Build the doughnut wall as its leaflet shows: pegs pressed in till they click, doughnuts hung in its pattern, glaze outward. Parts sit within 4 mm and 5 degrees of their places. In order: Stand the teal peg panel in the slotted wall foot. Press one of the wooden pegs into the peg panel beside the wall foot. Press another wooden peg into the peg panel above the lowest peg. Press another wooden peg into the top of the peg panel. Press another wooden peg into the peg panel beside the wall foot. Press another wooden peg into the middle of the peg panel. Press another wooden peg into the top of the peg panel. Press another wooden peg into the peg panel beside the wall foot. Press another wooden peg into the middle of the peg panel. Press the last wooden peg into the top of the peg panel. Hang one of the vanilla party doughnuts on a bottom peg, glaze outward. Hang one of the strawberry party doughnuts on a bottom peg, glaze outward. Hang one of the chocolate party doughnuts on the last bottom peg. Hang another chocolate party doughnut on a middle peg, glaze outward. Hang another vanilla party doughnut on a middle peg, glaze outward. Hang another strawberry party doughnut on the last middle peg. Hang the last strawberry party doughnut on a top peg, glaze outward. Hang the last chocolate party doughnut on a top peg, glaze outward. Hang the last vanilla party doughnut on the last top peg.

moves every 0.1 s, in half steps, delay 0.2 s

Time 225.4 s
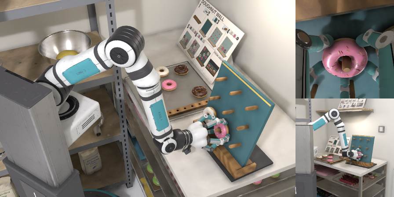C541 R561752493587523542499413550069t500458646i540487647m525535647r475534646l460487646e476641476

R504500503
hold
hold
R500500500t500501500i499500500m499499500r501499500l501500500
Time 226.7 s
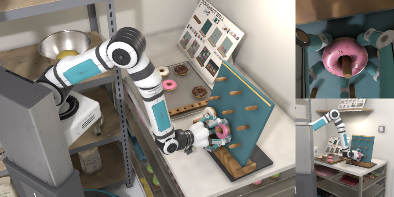C541 R562754494588523542499413550075t500454646i543486647m527537647r474536647l457486647e477642476

R440484480497498504500t500494500
R430480487495500507500
R439482521490500519500
R453486557484500529500
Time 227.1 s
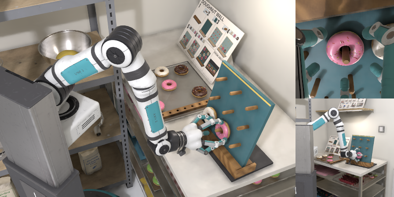C541 R553751490587524543500414550097t500443646i554482647m533546647r467546647l446483647e473638473

R462488582479498534500
R462490590479498534500
R461490598479498534500
R461490600478498532500
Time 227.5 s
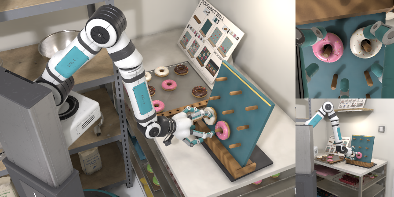C541 R542749500581544539515421559099t500442646i555482647m534547647r466546647l445482647e461624483

R467492604478498532500
R473494607479500534500
R485496608479502534500
R496500607479506534500
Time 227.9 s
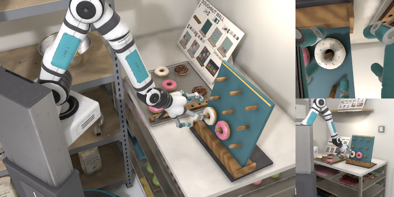C541 R534748521567567531531436571099t500442646i555482647m534547647r466546647l445482647e448614499

R509506602482510534500
R520512598484514534500
R531516592487518532500
R538516588489520531500
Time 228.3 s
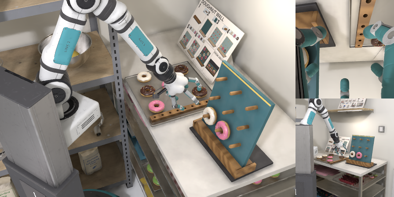C541 R533748543549586517548457576099t500442646i555482647m534547647r466546647l445482647e445614510

R544516583492522532500
R547516579494522531500
R548516577498522530500
R547516575500522530500
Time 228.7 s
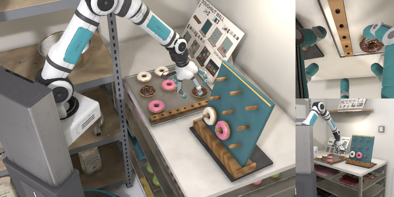C541 R541752562529596504567477571099t500442646i555482647m534547647r466546647l445482647e456624523

R539524570501520527500
R529530559502516521500
R517536536502510512500
R507536517501504506500
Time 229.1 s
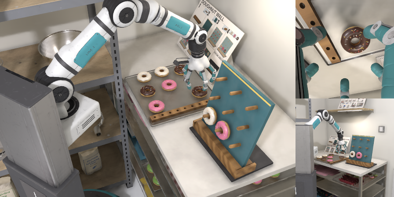C541 R550757578507600499581495559099t500442646i555482647m534547647r466546647l445482647e470642534

R500522504
R498506501502500499500
hold
hold
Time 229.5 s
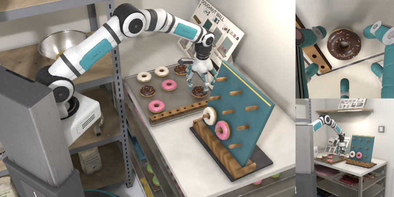C541 R552765584500600499584500555099t500442646i555482647m534547647r466546647l445482647e475653537

hold
hold
R499496498
R501496497
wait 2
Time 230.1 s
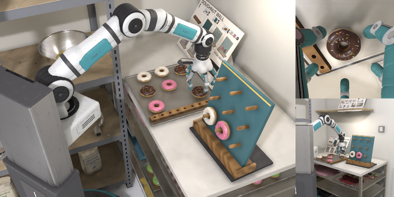C541 R552765584500600500584500555099t500442646i555482647m534547647r466546647l445482647e475653537

hold
R496518497t500504500i497501500m498497500r502497500l503501500
R495540496t500505500i495501500m497496500r503496500l505501500
R495550496t500505500r503496500
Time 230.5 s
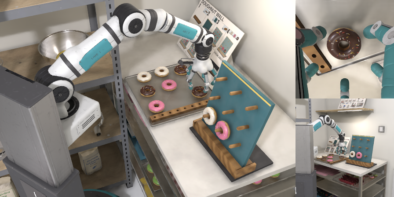C541 R553765584501600500584499555099t500443646i555482647m534547647r466546647l445482647e475653537

R499544498t500505500i495502500m497496500r503496500l505501500
R498534496t500505500i495502500m497496500r503496500l505502500
R499522498t500505500i495502500m497496500r503496500l505502500
Rt500505500i495502500m497496500r503496500l505502500
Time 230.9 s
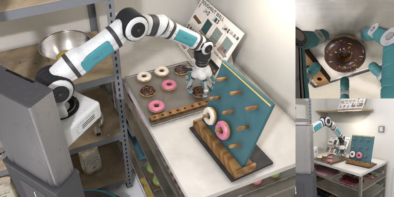C541 R552775583500600500584500555087t500449646i550484647m531542647r470542647l450484647e477658538

R497500499t500505500i495502500m497496500r503496500l505502500
Rt500505500i495502500m497496500r503496500l505502500
Rt500505500i494502500m497495500r503496500l505502500
Rt500499500i494502500m499498500r500499500l505502500
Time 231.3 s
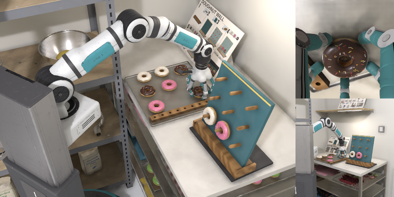C541 R552777583500600500584500555076t500455646i544486647m528538647r473537647l456486647e478659539

Rt500502499i497501499m498497499r502497499l503501499
Ri497501499m497497499
Rl503501499
R499494498t500502500i496501499m498497499
R499478498
R498458496
R498442483498498496500
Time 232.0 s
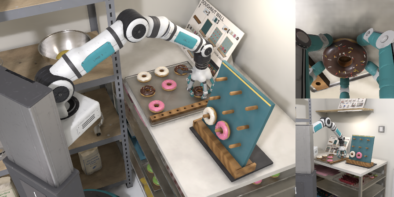C541 R552777583500600500584500555073t500456646i542486647m526536647r473536647l458487647e478659539

R493434465497496490500
R482438441497490481500
R472450422498484476500
R464458411499482473500
